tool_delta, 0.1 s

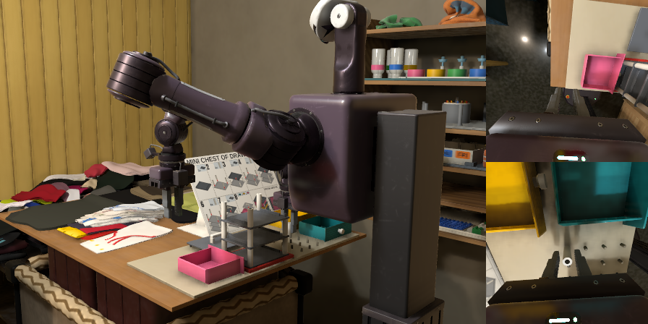R 159 511 1675, 0 100 0, 69 0 -72, 29. L -178 343 1261, 0 100 0, 72 0 70, 22. Base. Camera 554, 0 17 99, 100 0 0

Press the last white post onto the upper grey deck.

R500500500500500500471 L500500500500500500500 B500500500
